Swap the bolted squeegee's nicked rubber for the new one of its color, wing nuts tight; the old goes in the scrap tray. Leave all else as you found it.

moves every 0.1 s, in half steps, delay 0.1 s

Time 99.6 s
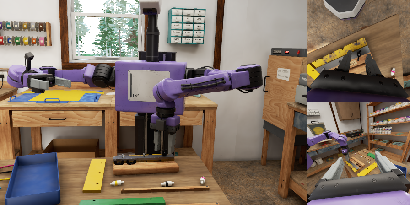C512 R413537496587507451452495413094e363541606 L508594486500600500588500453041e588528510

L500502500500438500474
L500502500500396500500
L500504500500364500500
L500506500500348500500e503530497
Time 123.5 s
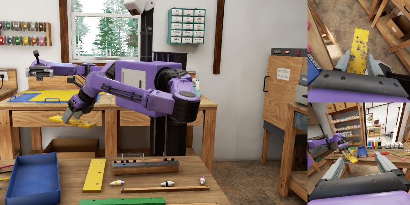C512 R365537575536507407407495464094e396541693 L414575521443574535552500585051e523550472

L497502480500482500500
L493506455500462500500
L489510418500430500500
L487516389500404500500
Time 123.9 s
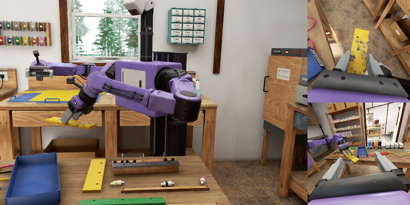C512 R365537575536507407407495464094e396541692 L413576516439574528541500591051e524549472

L485518367500386500500e497498500
L485518353499374501500e476502499
L488518348499368501500
L492518346499366501500
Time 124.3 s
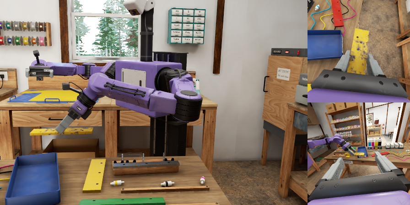C512 R365537575536507407407495464094e396541692 L411579495435575487480500598051e525549472

L498518349499366501500
L500518351499366501500
L503518357497366500500
L505518361497366500500
